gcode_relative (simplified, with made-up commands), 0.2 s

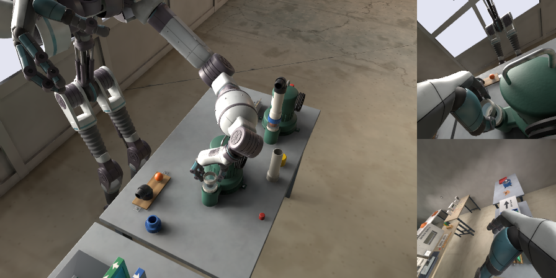R 619 -371 784, 79 34 -51, 22 -94 -28, 119, tips 21 -14 152, 30 130 154, 6 130 155. L 672 -28 146, 1 -1 -100, 89 45 0, 41, tips 23 -27 153, 33 -88 154, 9 -89 154. Base. Camera 1170 -657 1125, -45 55 -70, 77 64 1

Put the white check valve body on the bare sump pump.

T2 G91 G1 X0.4 Y0.0 Z-0.2 A0.2 B-0.3 C-22.3 S26.6
